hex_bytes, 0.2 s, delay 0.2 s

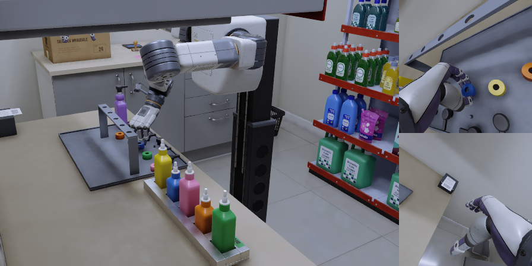R -499 316 1735, 0 100 0, -90 0 -43, 96, tips 15 -12 123, 21 106 124, 4 106 125, -13 107 122, -28 104 102. L -202 606 1323, 0 100 0, 59 0 80, 24, tips 15 -27 124, 24 -66 126, 6 -65 124, -9 -41 62, -21 -40 55. Base. Camera 640, 1 39 92, 100 -1 0

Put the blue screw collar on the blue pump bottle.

8008008008008008000008008008008008008008008008008008008008008008006E177D6868018066B6E958007EB7F38008008008008008008058007F47FC7FE7ED800800800
